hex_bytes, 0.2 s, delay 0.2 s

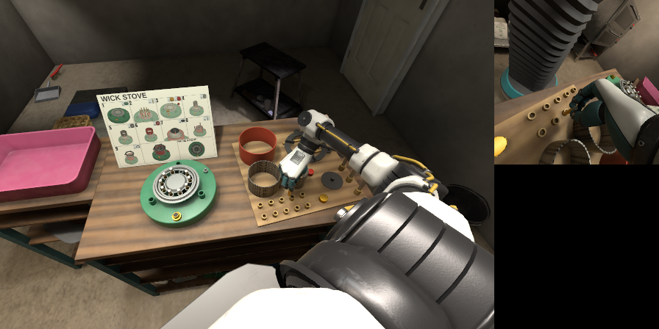R 153 668 431, -3 100 -8, -73 -8 -68, 0, tips 15 40 124, 24 56 125, 6 53 124, -10 42 56, -22 41 51. Base. Head -39 52. Camera 775, 0 79 62, 100 0 0

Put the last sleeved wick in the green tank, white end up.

670A0E7CF7F97D89B3FFF800800800800800800800800800800800800800800800800800800800800
